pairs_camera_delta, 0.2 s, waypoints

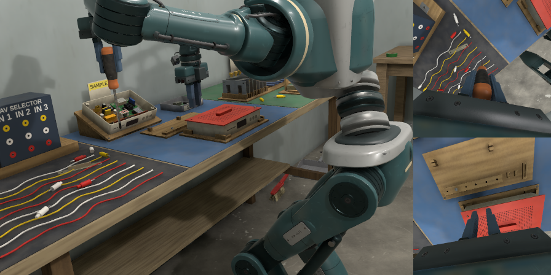R -36 -112 1275, 10 95 31, 61 -30 73, 19. L -232 -170 966, 9 95 30, 99 -5 -15, 29. Base. Camera 376, -8 -95 -31

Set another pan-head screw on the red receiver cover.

R: position x=-49 y=+8 z=-4 rotation rx=+0.3 ry=-0.2 rz=+0.4 | L: position x=+0 y=+0 z=+0 grip=-29 | base forward=+0 left=+0 turn_left=+0.0
